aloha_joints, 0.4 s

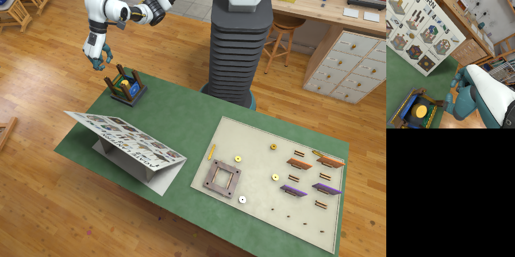R joints 39 50 86 34 -93 11, 501 -578 254, -9 -6 -99, 93 -37 -6, 7, tips 18 31 106, 18 62 108, 6 44 74, -10 41 66, -21 39 60. Torso joints 352. Base. Camera 1064 -117 823, -46 -9 -88, -12 99 -4
[0.678, 0.879, 1.497, 0.597, -1.617, 0.192, 0.07, 0.018, 0.031, 0.106, 0.018, 0.062, 0.108, 0.006, 0.044, 0.074, -0.010, 0.041, 0.066, -0.021, 0.039, 0.060, 0.352, 0.000, 0.000, 0.000]

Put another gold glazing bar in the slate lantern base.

[0.686, 0.869, 1.493, 0.585, -1.622, 0.187, 0.07, 0.018, 0.031, 0.106, 0.018, 0.062, 0.108, 0.006, 0.044, 0.074, -0.010, 0.041, 0.065, -0.022, 0.039, 0.059, 0.352, 0.048, 0.009, 0.097]
